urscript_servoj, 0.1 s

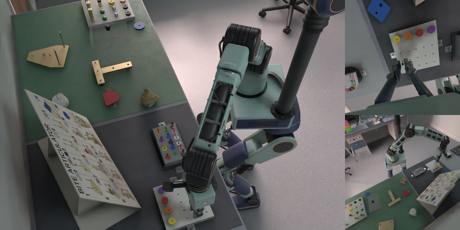R joints -63 36 6 74 -4 69 51, 263 533 61, 0 0 -100, 30 -95 0, 14. Torso joints 238. Base. Camera 325 976 1138, 0 -60 -80, -100 1 -1
servoj([-1.0982, 0.6347, 0.0965, 1.2993, -0.0616, 1.2050, 0.8934])
rq_move(229)
set_torso([0.238])
set_base([0.000, 0.000, 0.0000])

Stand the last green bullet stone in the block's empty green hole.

servoj([-1.0983, 0.6370, 0.0962, 1.3069, -0.0623, 1.1945, 0.8940])
